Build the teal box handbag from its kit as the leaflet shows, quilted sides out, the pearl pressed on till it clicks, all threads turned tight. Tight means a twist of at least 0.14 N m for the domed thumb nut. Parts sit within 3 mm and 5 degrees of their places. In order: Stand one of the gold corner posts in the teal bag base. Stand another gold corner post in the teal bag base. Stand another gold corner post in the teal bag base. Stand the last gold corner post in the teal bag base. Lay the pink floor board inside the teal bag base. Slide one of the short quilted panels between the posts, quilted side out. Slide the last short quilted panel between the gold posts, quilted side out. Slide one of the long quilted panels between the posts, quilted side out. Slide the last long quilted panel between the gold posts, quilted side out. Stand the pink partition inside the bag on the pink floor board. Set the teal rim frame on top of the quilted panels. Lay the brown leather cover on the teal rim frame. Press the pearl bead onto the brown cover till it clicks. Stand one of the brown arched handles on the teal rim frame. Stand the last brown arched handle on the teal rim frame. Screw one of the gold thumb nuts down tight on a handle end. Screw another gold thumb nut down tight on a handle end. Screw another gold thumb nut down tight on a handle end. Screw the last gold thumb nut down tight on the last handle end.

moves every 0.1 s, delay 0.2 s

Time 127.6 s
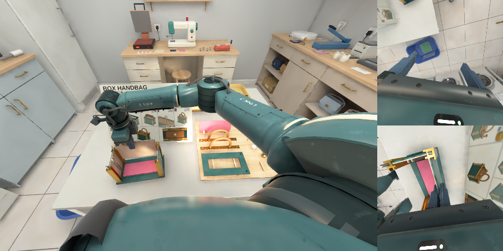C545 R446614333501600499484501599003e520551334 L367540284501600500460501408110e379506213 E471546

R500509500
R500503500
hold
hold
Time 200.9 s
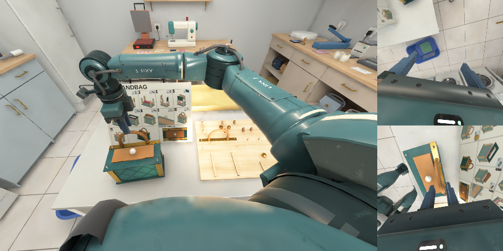C545 R450586334500600499484501599026e525534338 L367540284501600501460501408110e379506213 E471546

R548500516500502500500
R554500517
R557500518499502500500
R557500519499502500500
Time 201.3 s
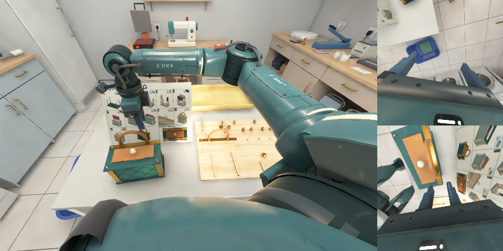C545 R464585339501600499486501599032e539534341 L367540284501600500460501408110e379506213 E471546

R557500519500502500500
R557500519500502499500
R557501519500502499500
R557503519500502499500
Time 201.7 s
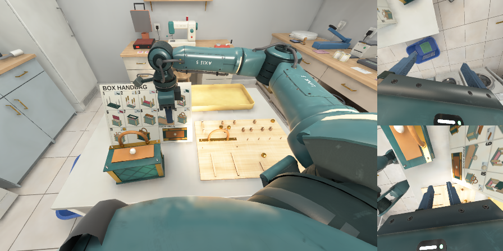C545 R489585347500600499489501599032e564535341 L367540284501600500460501408110e379506213 E471546

R557511518500502500500
R557519518500502500500
R556530519500502500500
R554538518500502499500e533505478
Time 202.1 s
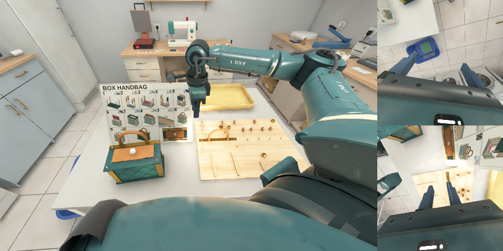C545 R513586355500600500492500600032e585536334 L367540284501600501460501408110e379506213 E471546

R547543516
R537542513500501500500
R525539508
R514532504501501500500
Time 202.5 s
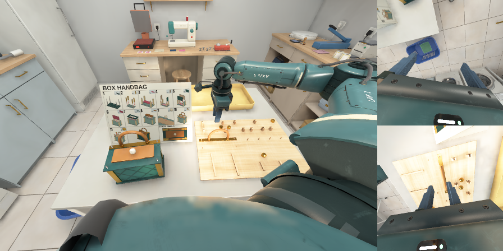C545 R535601362500600500494501600032e599539325 L367539284501600500460501408110e379506213 E471546

R505520501
R501510500
hold
R499501500
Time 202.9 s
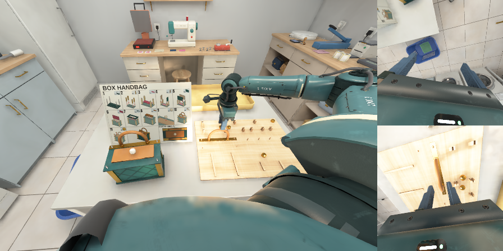C545 R542615365500600500495500600032e602542322 L367539284501600500460501408110e379505213 E471546

hold
hold
R500500500
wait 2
R500504499
R499508499
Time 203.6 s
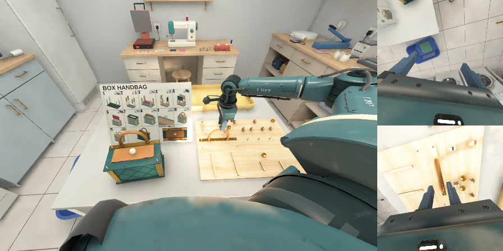C545 R542616365500600500495500600032e602542322 L367539284501600500460501408110e379505213 E471546

R499515499
R499520499
R500518499
R500511499
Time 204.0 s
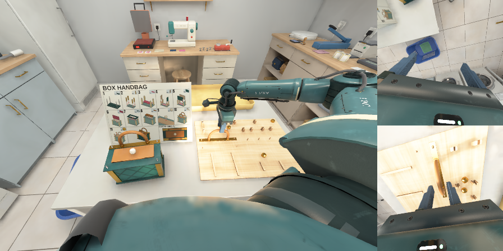C545 R542620364500600500495500600032e601543323 L367539284501600500460501408110e379505213 E471546

R500505500
hold
hold
R500500500499500500468
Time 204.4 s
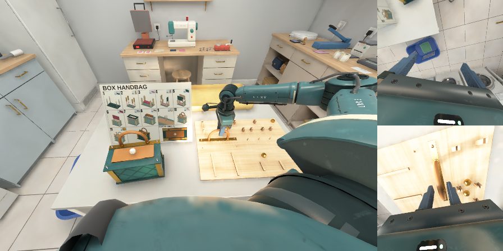C545 R542625364500600500495500600032e600545324 L367539284501600500460501408110e379505213 E471546

hold
R500499500500500500500
hold
hold
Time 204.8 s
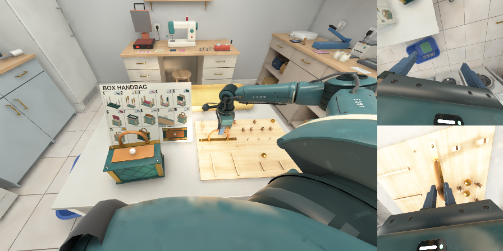C545 R542625364500600499495501600014e600545324 L367539284501600500460501408110e379505213 E471546

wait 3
R500497500
R500493500
R499482500
R498472500
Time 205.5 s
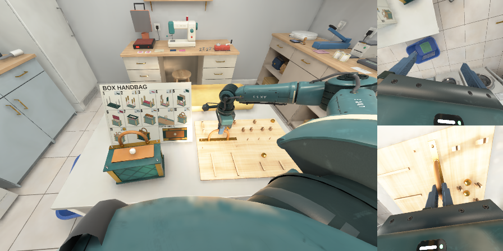C545 R542624364500600500495500600011e600544323 L367539284501600500460501408110e379505213 E471546

R494462497
R487457492
R475455486500499500500
R464455480500498500500e485489513
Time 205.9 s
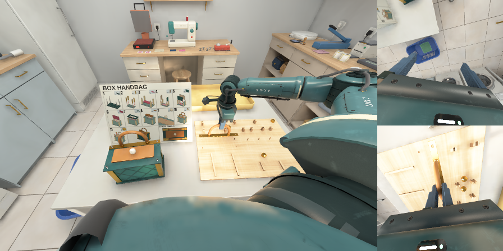C545 R541616364500600500495500600011e602542322 L367539284501600500460501408110e379505213 E471546

R454455475e478488518
R449455471500498500500e469488523
R447458469e463488523
R447462470499498500500e457487523
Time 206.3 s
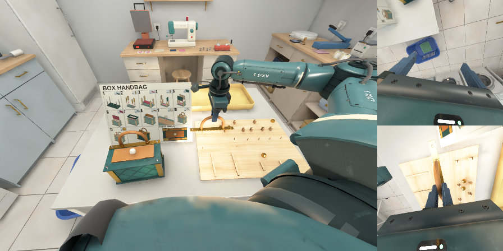C545 R527594356500600500494500600011e596538327 L367539284501600500460501408110e379505213 E471546

R447471470499498500500e453486521
R447481470500498500500
R447491470500498500500
R447497470500498501500
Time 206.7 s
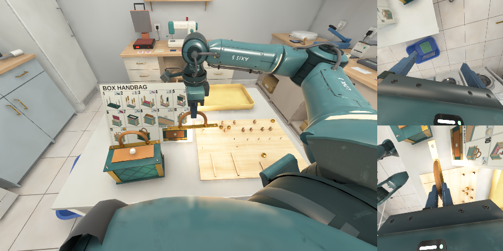C545 R505578343500600500491500600011e579532337 L367540284501600500460501408110e379506213 E471546

R447500469500498501500
R448501470500498501500
R448500470500497500500
R449501471
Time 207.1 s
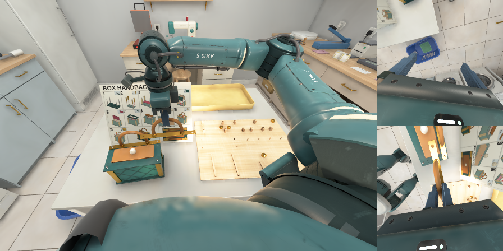C545 R482576330501600500488500599011e556530342 L367540284501600500460501408110e379506213 E471546

R454507474500498501500
R461515478
R474524485500499501500
R485530491
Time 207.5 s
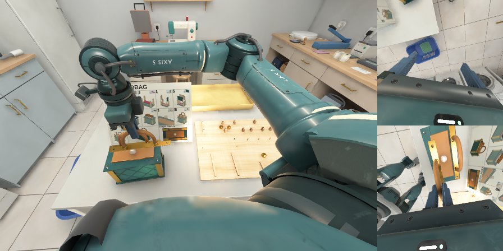C545 R461577318501600500485500599011e532530339 L367540284501600500460501408110e379505213 E471546

R494525496
R498514499e497504499
R500506500e500499500
hold
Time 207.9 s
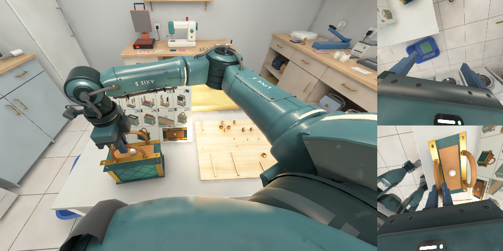C545 R453588313500600500484500599011e524535337 L367540284501600500460501408110e379506213 E471546

hold
hold
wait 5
R499502500
R499503500499500499500
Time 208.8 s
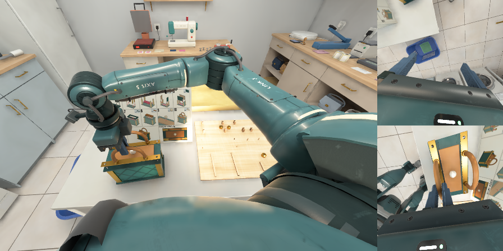C545 R453589313500600500484500599011e524535337 L367540284501600500460501408110e379506213 E471546

R499504500
R499505499
R500506499
R500505500
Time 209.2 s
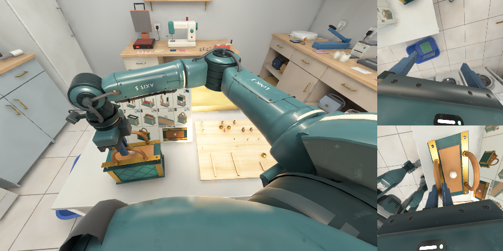C545 R452591313501600499484501599011e523535337 L367540284501600500460501408110e379506213 E471546

R500505500
R500505500
R500505500
R500504500
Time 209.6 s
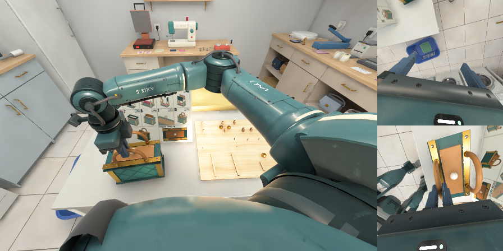C545 R452593313501600499484501599011e523537337 L367540284501600500460501408110e379506213 E471546

R500503500
R500502500
hold
hold
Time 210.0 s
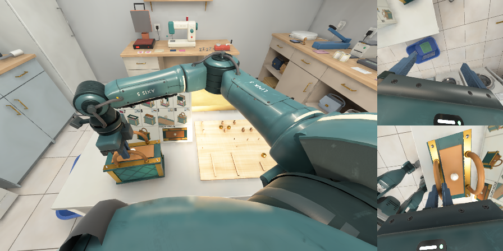C545 R452595313501600499484501599011e523538337 L367540284501600500460501408110e379506213 E471546

R500501500500500499515
hold
R500501500
hold
hold
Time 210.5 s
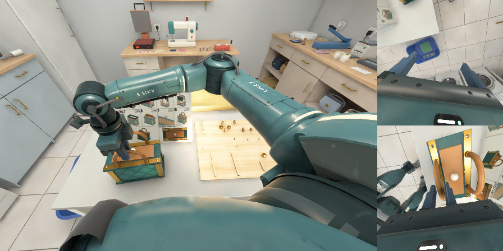C545 R452595313501600499484502599025e523538337 L367540284501600500460501408110e379506213 E471546

hold
R500495500
R500489500
R500480500
R501475502500500500510
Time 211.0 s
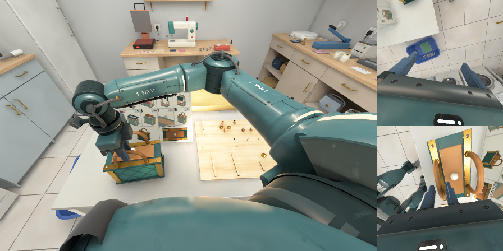C545 R452594313501600499484502599026e523537337 L367540284501600500460501408110e379506213 E471546

R507480507
R514489514
R527496525500499500500
R538499534
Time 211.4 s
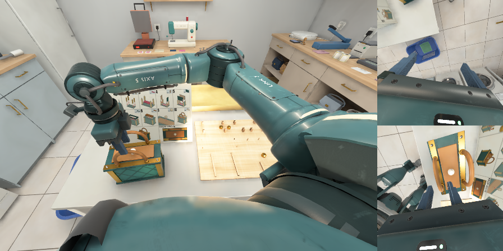C545 R454585315501600499484501599036e525533338 L367540284501600501460501408110e379506213 E471546

R547500539499498500500
R553500540
R556500539500498500500
R557500535
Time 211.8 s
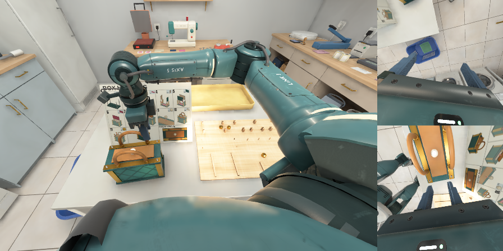C545 R471585329501600498482502598036e542533341 L367540284501600501460501408110e379506213 E471546

R557500531500498500500
R557500527500498499500
R558500523500498499500
R559500519501498500500
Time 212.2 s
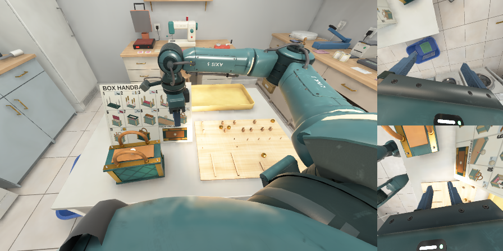C545 R495585344500600498479502598036e567534340 L367540284501600501460501408110e379506213 E471546

R560500516501498500500
R561501512
R561502507500498499500
R562505503
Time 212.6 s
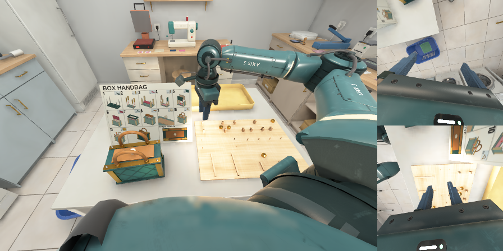C545 R517585351500600500476500597036e590536331 L367540284501600500460501408110e379506213 E471546

R563514500500498500500
R564525496
R565536492499498500500
R565542488
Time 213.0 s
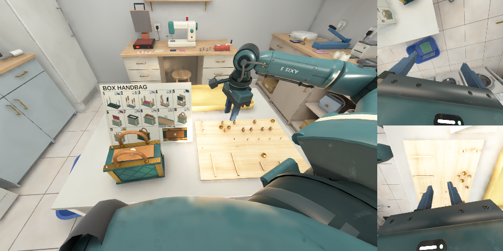C545 R547589352500600500474500596036e609536315 L367540284501600501460501408110e379506213 E471546

R565545484500498499500e525498450 Le500500501
R564545481
R556545481501498500500
R547544482
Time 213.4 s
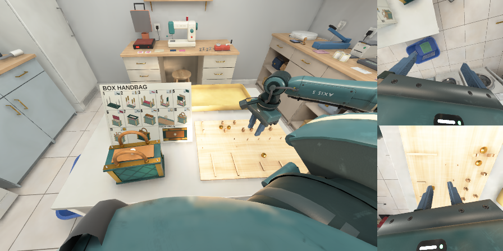C545 R575607347500600499471501596036e622535294 L367540284501600500460501408110e379506213 E471546

R532540487
R518533493
R507522497
R501511499
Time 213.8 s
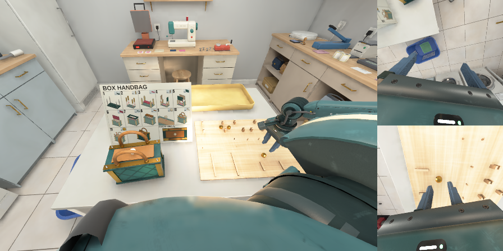C545 R592625340500600500470500595036e626533284 L367539284501600501460501408110e379506213 E471546

R500504500500500500500
hold
hold
hold
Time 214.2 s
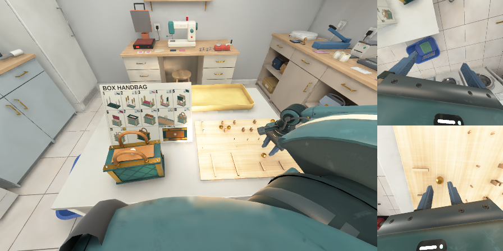C545 R593629340500600500470500595036e625533286 L367539284501600500460501408110e379506213 E471546

hold
R499502500
R499505500
R500511499
R500516499500500501500
R500518499
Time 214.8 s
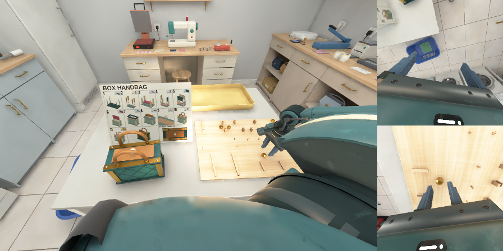C545 R593631340500600500470500595036e625533286 L367539284501600500460501408110e379506213 E471546

R500518500
R500513500
R500507500
hold
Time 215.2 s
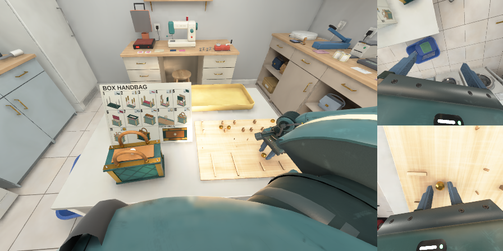C545 R593638340499600500470500595036e624534290 L367539284501600500460501408110e379506213 E471546

hold
R500500500500500500464
hold
hold
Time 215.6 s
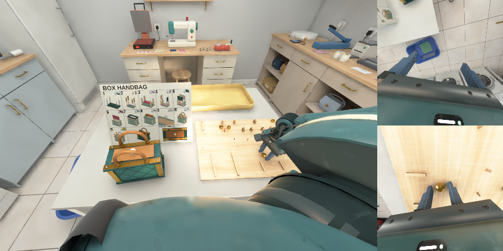C545 R593639340499600500470500595036e623535292 L367539284501600500460501408110e379506213 E471546

hold
hold
hold
hold
